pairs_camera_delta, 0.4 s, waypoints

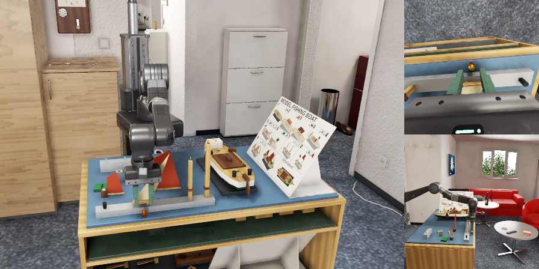R -188 214 1239, -2 93 36, -97 7 -25, 34. Base. Camera 713, 3 -94 -35

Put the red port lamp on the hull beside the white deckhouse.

position x=+0 y=+39 z=+14 | base forward=+0 left=+0 turn_left=+0.0
